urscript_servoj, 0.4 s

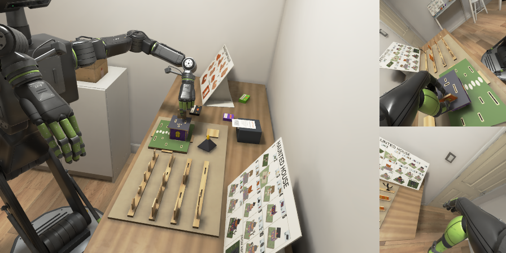R joints 101 45 -65 95 -108 97 -136, 534 -227 428, 0 0 -100, 100 0 0, 96, tips 15 -12 123, 21 106 124, 4 106 125, -13 107 122, -28 104 102. L joints 105 95 -120 83 128 -67 -83, 347 519 130, -2 1 -100, -51 86 2, 9, tips 15 -30 124, 15 -64 126, 6 -44 73, -10 -40 64, -22 -40 58. Torso joints 455. Base. Camera 1039 -524 806, -45 73 -52, 83 56 7
servoj([1.7591, 0.7939, -1.1260, 1.6572, -1.8769, 1.6992, -2.3695]) # right
rq_move(0) # right
set_thumb([0.015, -0.012, 0.123]) # right
set_index([0.021, 0.106, 0.124]) # right
set_middle([0.004, 0.106, 0.125]) # right
set_ring([-0.013, 0.107, 0.122]) # right
set_little([-0.028, 0.104, 0.102]) # right
servoj([1.8372, 1.6534, -2.0874, 1.4476, 2.2277, -1.1778, -1.4492]) # left
rq_move(232) # left
set_thumb([0.015, -0.030, 0.124]) # left
set_index([0.015, -0.064, 0.126]) # left
set_middle([0.006, -0.044, 0.073]) # left
set_ring([-0.010, -0.040, 0.064]) # left
set_little([-0.022, -0.040, 0.058]) # left
set_torso([0.455])
set_base([0.000, 0.000, 0.0000])

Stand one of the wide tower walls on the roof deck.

servoj([1.8504, 1.6666, -2.0504, 1.4610, 2.2024, -1.2130, -1.4119]) # left
rq_move(234) # left
set_index([0.015, -0.062, 0.125]) # left
set_middle([0.006, -0.044, 0.074]) # left
set_ring([-0.010, -0.040, 0.066]) # left
set_little([-0.021, -0.039, 0.059]) # left
set_base([0.000, 0.000, -0.0004])
